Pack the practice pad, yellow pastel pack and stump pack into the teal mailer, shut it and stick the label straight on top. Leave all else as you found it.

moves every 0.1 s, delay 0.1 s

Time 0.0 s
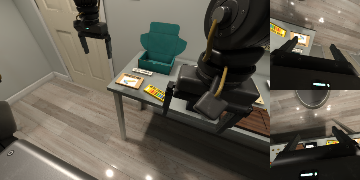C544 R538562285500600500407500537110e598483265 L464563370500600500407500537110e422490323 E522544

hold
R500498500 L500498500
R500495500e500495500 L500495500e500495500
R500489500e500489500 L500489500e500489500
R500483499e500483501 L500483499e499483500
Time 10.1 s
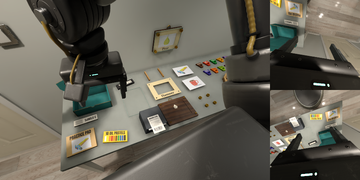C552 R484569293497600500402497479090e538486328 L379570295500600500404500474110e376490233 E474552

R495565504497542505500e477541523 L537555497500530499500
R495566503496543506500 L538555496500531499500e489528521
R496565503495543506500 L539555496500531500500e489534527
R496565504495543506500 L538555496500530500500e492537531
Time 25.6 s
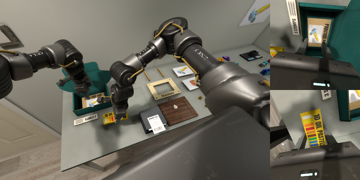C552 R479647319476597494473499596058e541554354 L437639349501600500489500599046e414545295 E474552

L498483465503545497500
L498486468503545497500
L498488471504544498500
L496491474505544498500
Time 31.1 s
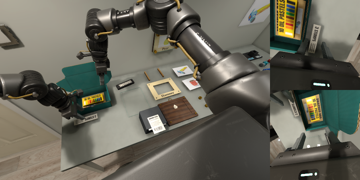C552 R460616363483599496468498595069e528530349 L433648323525597508533500406046e384543279 E474552

R520501543500500496500
R516508541501500497500
R511511532501500498500
R506509520
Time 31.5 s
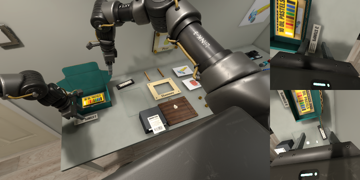C552 R468615379489599496468500595069e526530348 L433648323525597508533500406046e384543279 E474552

R503505509
R501501502
hold
hold
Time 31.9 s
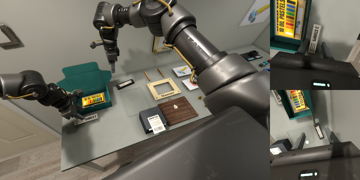C552 R470617384490599496468500595069e524532347 L433648323525597508533500406046e384543279 E474552

R500500500500500499460 L499509499
R500500500500500499460 L498518499
R500500500500500500460 L498524498
R500500500500500500460 L499525499e499526500
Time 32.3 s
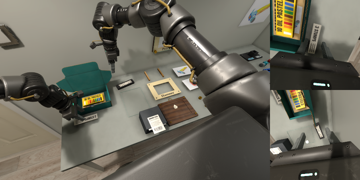C552 R470617384491600496468500595064e523532347 L432651323525597508533500406046e384546279 E474552

R500500500500500500471 L499524499e499526500
L499521499e500520499
L500518500
L500514500
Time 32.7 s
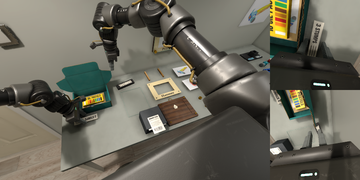C552 R470618384491599496468500595021e524532347 L432661323525597508533499406046e384555279 E474552

L500509500
L500503500
hold
hold
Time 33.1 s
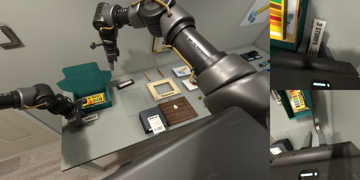C552 R470618384491599496468500595021e524533347 L432666323525597508533500406046e385559279 E474552

L500500500500500500484
hold
hold
hold
L500494500
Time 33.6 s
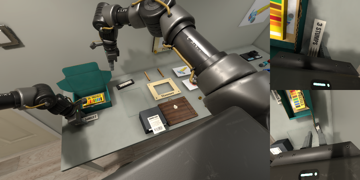C552 R470618384491599496468500595021e524533347 L432666323525597508533500406033e385559279 E474552

L500484500
L501475500
L501470499
L504467500499501500500
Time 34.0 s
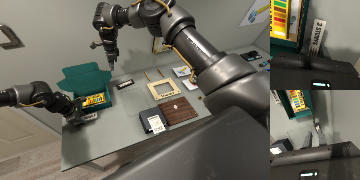C552 R470618384491599496468500595021e524533347 L432660323525597508533500406033e384555279 E474552

L509467500498501499500
L512469504497501498500
L512470512497501498500
L508475523497501499500
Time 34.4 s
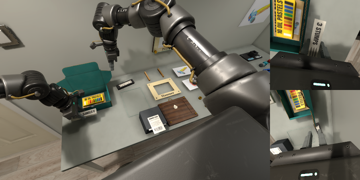C552 R470618384491599496468500595021e524533347 L435647323526596506532497405033e384546279 E474552

L506482532
L504492542501500500500
L502502550503499501500
L501508548503499502500
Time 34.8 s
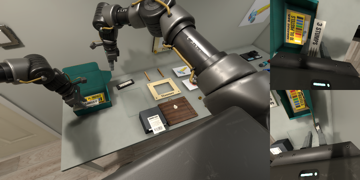C552 R470618384491599496468500595021e524533347 L437639336527596504531495405033e392542285 E474552

L501509538504499502500
L500507524503500502500
L499504510502500501500
hold
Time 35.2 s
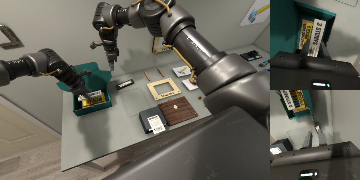C552 R470618384491599496468500595021e523532347 L438643351525597508532499405033e404546291 E474552

hold
hold
L498506503
L497513506
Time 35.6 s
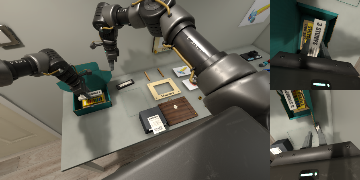C552 R470618384491599496468500595021e524533347 L438643352525597508532500405033e404547292 E474552

L497519506
L497522505
L498522503
L499520501
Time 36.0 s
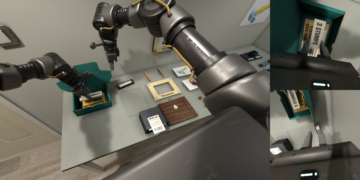C552 R470618384491599496468500595021e524533347 L437650354525597508532500405033e407552293 E474552

L500516500
L500511500
L501506500
hold
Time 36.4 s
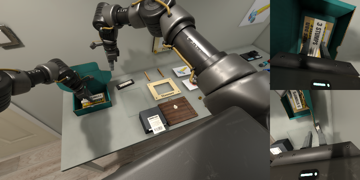C552 R470618384491599496468500595021e524533347 L436657355525597508532500405033e410558294 E474552

L500500500
hold
hold
L500500500500500500513
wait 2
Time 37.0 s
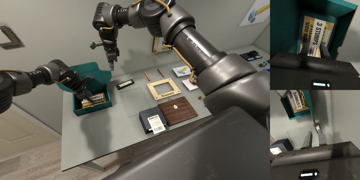C552 R470618384491599496468500595021e524533347 L436657355525597508532500405036e410558294 E474552

hold
L500493500
L500483500
L500472500
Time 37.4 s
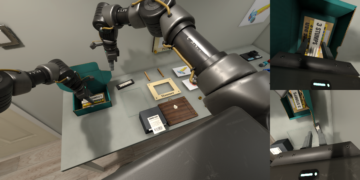C552 R470618384491599496468500595021e524533347 L436656355524597508532500405046e410558294 E474552

L500466499
L497464496500500501500
L493467491499499503500
L485466487499499505500
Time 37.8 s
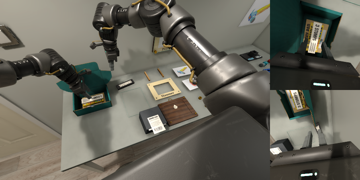C552 R470618384491599496468500595021e523533347 L435642354523597509533501405046e406548293 E474552

L474460485499499506500
L462455487498499506500
L453456492498500506500
L448462500498501505500
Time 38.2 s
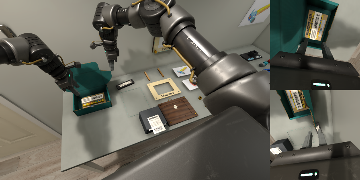C552 R470618384491599496468500595021e524533347 L424626349515599507534502406046e399534288 E474552

L444469508498501504500
L446480514498501503500e510502506
L452492517498500503500e516518513
L463503517499500502500
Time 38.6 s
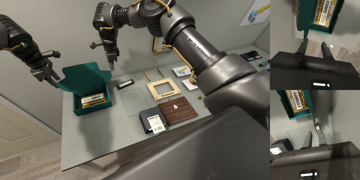C552 R470617384491599497468500595021e524532347 L402614352510599505533501405046e399527286 E474552

L474510516
L485510512
L494505506501500501500
L499501502
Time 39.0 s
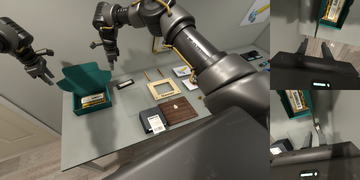C552 R470617384491599496468500595021e524532347 L392617358509599504533501405046e407537292 E474552

R500499499
hold
R500501500 L501501500500500500474
R495506500499500499500 L504507501500499501500
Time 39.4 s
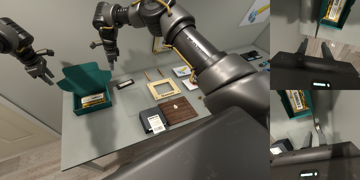C552 R470617384491599496468500595021e524532347 L392617358509599505533502406046e408537292 E474552

R490511500499499498500 L508513502499498502500
R487516497499499497500 L511517503499499502500
R487519496500500497500 L511518504499500502500
R488518495501500498500 L511518504500500502500
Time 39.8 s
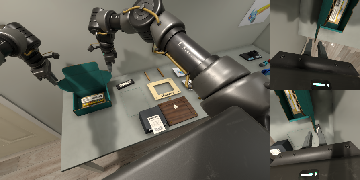C552 R466622384494600495467503594021e517536344 L395622359507600504534502406020e410540294 E474552

R490516495501500498500 L511516503499500502500
R495509498 L507508501
L503503500500500501500
hold
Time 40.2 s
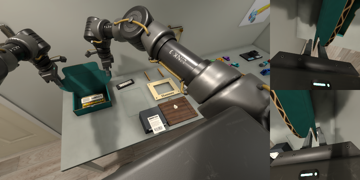C552 R463628382496600496467503594021e510542341 L399628360504600503534502406020e414545295 E474552

hold
hold
R500500500500500500480 L500500500500500500480
hold
hold
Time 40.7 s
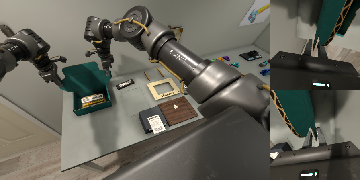C552 R463628382496600496467502594021e510542341 L399628360504600504534502406018e413544295 E474552

hold
hold
hold
R501500498499503500500 L501500500501497500500
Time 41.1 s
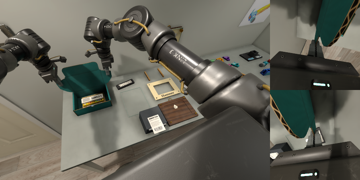C552 R463628383496600497467502594003e510542341 L399628360504600503534501406002e414545295 E474552

R502500496499509500500 L502499498501491500500
R502500493500518500500 L503499496501483500500
R502500490500526500500 L505500494500475499500
R501500487499532500500 L507500492500469499500
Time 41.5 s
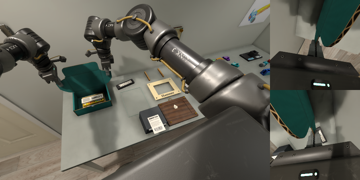C552 R463628381495600498479501598003e513541343 L399628359503600503545501411002e412544295 E474552

R500500486499535500500 L508500492500466499500
R498500486500537500500 L510500492500463499500
R496500486500539500500e504500502 L511500492500461499500
R494500487500539500500e500499500 L512500494500461499500
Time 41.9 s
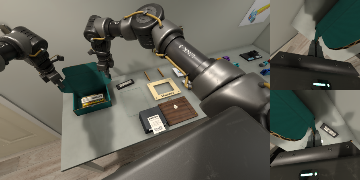C552 R463628377495600501527500596003e518542346 L402628356502600504581501441002e406543292 E474552

R493500488500536500500e495497497 L512500495500464499500
R493500490500533500500e494499497 L511500497500468499500e496497498
R493500492500529501500e494498497 L510500498501471500500e498494498
R494501492502526501500e497497498 L510501497502474500500
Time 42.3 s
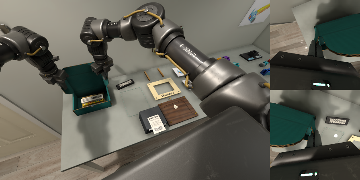C552 R461627372496600504571500571003e517541345 L407628354500600505599500488002e403543291 E474552

R495501492504523502500 L510501497505477501500
R496503491506520503500 L509503495507480501500
R497504491508516504500 L508504495509484501500e478509488
R499504491509512505500 L507504494510488502500e476510486
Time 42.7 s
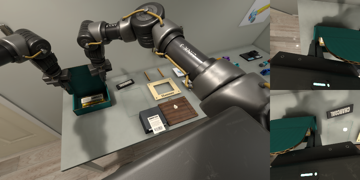C552 R459628369496599511590499543003e517541345 L410628352496599511598501521002e398543288 E474552

R500505491510509505500 L506505493511491502500
R501506491512506505500 L505506493513494503500
R502508490513503506500 L504507491514497504500
R503509490514501506500 L503508491515499505500
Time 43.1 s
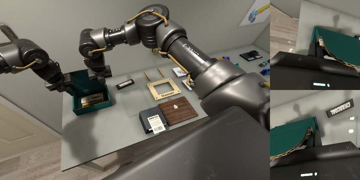C552 R458630365491596527595500530003e521543347 L413631350490596526594500535002e389547282 E474552

R504510490516500506500 L503510490516500505500
R504512490517500506500 L504512490517500506500
R503514490519500506500 L503513490519500506500
R503515490520500507500e477513488 L503515491520500507500
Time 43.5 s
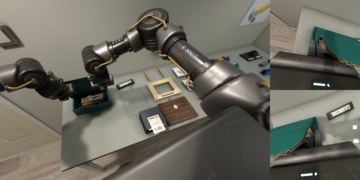C552 R460634362484586548596502529003e521546348 L414634346483586548594499535002e381553277 E474552

R503517491521500507500e466513481 L503516492521500507500
R502516492519500507500e463515478 L503515493519500506500
R501513494515499505500e467514478 L502512494515500505500
R500508497509500503500e476508482 L501507497509500503500
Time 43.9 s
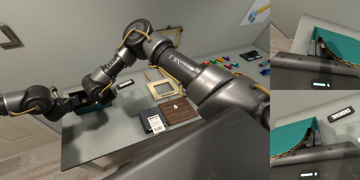C552 R461640358476567570595503530003e509552341 L415641343476567570594497535002e377564272 E474552

R500504499504500502500e487502490 L500503499
Re496499497
hold
hold
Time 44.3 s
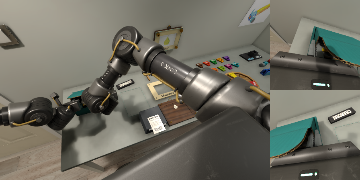C552 R461642357474561575595503530003e503553336 L416643342474560576594497535002e377565271 E474552

L500500500499500500540
L501499500500500500540
L501499500500500500540
L501499498499500500540
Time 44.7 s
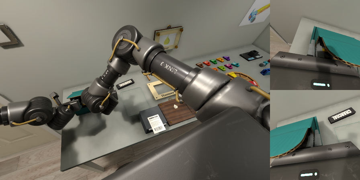C552 R461642357474561575595503530003e502553336 L416642342474560575594497535011e377565271 E474552

L503497492497500499540
L505494485495500498540
L506492481494500497540
R500500500500500500500 L504492480493501498540
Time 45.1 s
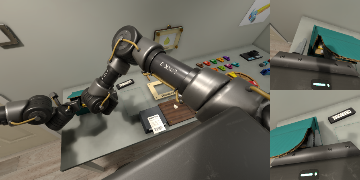C552 R461642357474561575595503530003e502553336 L417641339475563573594497535061e376567270 E474552

L496492484494501498534
L486492487494502497500
L471491487493505495500
L461488487491508492500
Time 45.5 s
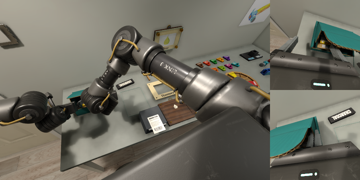C552 R461642357474561575595503530003e502553336 L415637332478570568594497533110e372565267 E474552

L459484491491511490500
R500500500 L465483497492513488500
L475484506494515487500e483484465
L485487513495515487500
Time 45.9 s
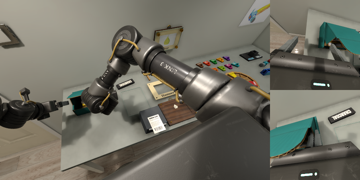C552 R461642357474561575595503530003e503553336 L400632328497580561597488521110e358558245 E474552

L497489522496516487500
L508492528497517487500
L521495537498520486500
L532498542499521486500
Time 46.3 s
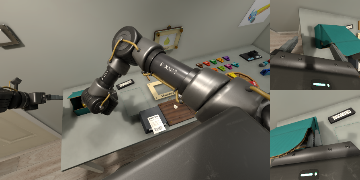C552 R461642357474561575595503530003e502553336 L397628336525581553596471500110e357555244 E474552

L542502544500520486500
L548505543500519487500
L551507540500519489500
L550509535500517490500
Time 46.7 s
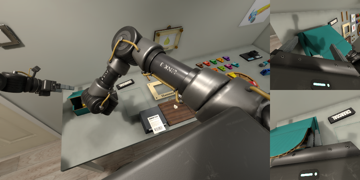C552 R461642357474561575595503530003e502553336 L413628354554573541584452474110e370559264 E474552

L545509529500513492500
L537509522500510493500
L524510514500507496500
L513513507500504498500
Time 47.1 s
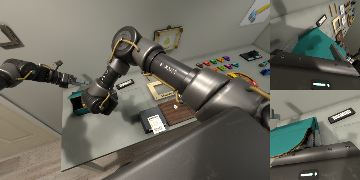C552 R461642357474561575595503530003e502553336 L431632366570566527570443458110e391564283 E474552

L504517503
L501521501
L500521500
L500515501
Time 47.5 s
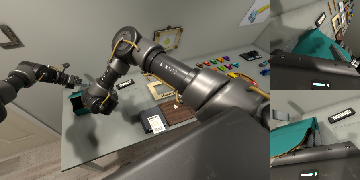C552 R461642357474561575595503530003e502553336 L435639368572564525568441455110e400569288 E474552

L500508500
hold
L500500500
hold
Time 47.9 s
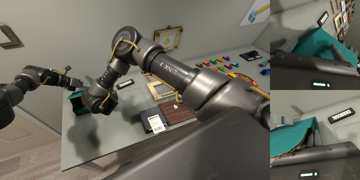C552 R461642357474561575595503530003e502553336 L435643368572565525568441455110e402571288 E474552

hold
R500500500500500500524
hold
hold
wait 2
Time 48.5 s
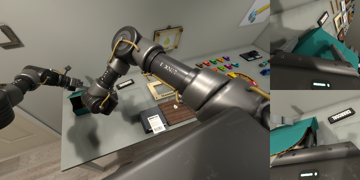C552 R461642357474561575595503530019e502553336 L435643368572565525568441455110e402571288 E474552

R500500500
R502498496499500500500
R504494488497500499500
R506491480494499498500e495481496
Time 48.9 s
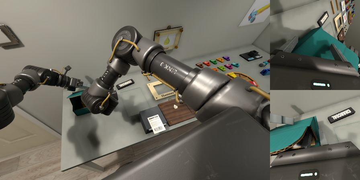C552 R462642356474561575595503530027e502553336 L435643368572564525568441456110e402571288 E474552

R507490476492499498500e492472493
R508493474488499498500e500472499
R507497472483499499500
R505499471478499500500 L501502499
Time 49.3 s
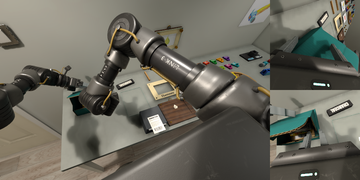C552 R464639346475572565595505531027e501544335 L435643368572564525568441456110e402572288 E474552

R503500472474498500500 L502504498
R499497473472497499500 L502506496
R495494476472497499500 L501506496
R491491479472497498500 L501505496
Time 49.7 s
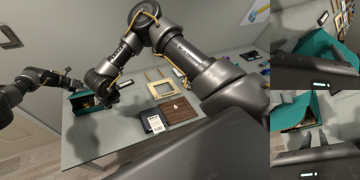C552 R465638335474590536594515530027e515539344 L435644367572564525568441456110e401572287 E474552

R489490483472497498500
R486488487472497498500 L500501499
R484486489472498497500e512501505
R482484492473498497500
